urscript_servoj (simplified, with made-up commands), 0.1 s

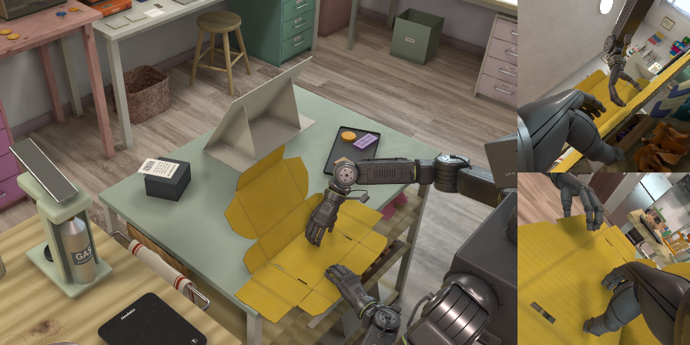R joints 66 28 -75 71 98 -64 -62, 558 -67 816, 5 -2 -100, -8 100 -2, 59, tips 13 3 105, 17 75 105, 3 75 105, -10 76 102, -23 78 91. L joints 19 39 -77 119 -64 -60 95, 426 36 806, 75 -22 -63, -60 18 -78, 61, tips 13 -3 104, 18 -76 105, 3 -76 105, -10 -76 102, -23 -76 91. Torso joints 674. Base. Camera -111 968 2027, 52 -58 -62, -74 -68 1
right: servoj([1.1476, 0.4881, -1.3058, 1.2431, 1.7163, -1.1205, -1.0878])
right: rq_move(68)
right: set_thumb([0.013, 0.003, 0.105])
right: set_index([0.017, 0.075, 0.105])
right: set_middle([0.003, 0.075, 0.105])
right: set_ring([-0.010, 0.076, 0.102])
right: set_little([-0.023, 0.078, 0.091])
left: servoj([0.3321, 0.6762, -1.3513, 2.0748, -1.1167, -1.0513, 1.6526])
left: rq_move(63)
left: set_thumb([0.013, -0.003, 0.104])
left: set_index([0.018, -0.076, 0.105])
left: set_middle([0.003, -0.076, 0.105])
left: set_ring([-0.010, -0.076, 0.102])
left: set_little([-0.023, -0.076, 0.091])
set_torso([0.674])
set_base([0.000, 0.000, 0.0000])

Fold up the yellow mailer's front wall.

right: servoj([1.1478, 0.4767, -1.3227, 1.2296, 1.6957, -1.1197, -1.0807])
right: rq_move(65)
right: set_thumb([0.014, 0.003, 0.105])
right: set_index([0.018, 0.076, 0.106])
right: set_middle([0.003, 0.076, 0.105])
left: servoj([0.3361, 0.6789, -1.3482, 2.0731, -1.1106, -1.0468, 1.6538])
left: set_index([0.018, -0.075, 0.105])
left: set_ring([-0.010, -0.077, 0.102])
left: set_little([-0.023, -0.077, 0.091])
set_base([0.000, 0.000, 0.0001])
